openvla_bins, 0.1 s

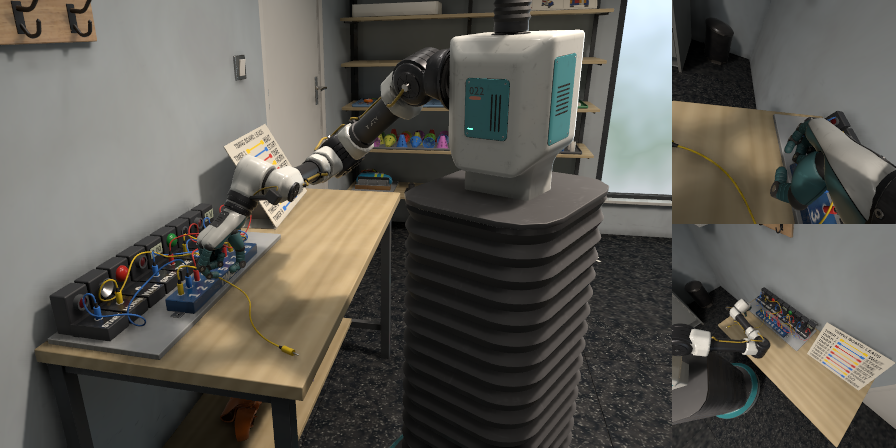R -233 110 1115, 6 95 31, -78 24 -58, 12, tips 17 28 107, 17 66 108, 6 44 74, -10 40 66, -21 39 60. Base. Camera 1307, -3 -94 -34

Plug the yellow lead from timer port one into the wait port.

127 129 127 129 128 128 31 128 128 128 128 128 128 128 128 128 128 128 128 128 128 128 128 128 128
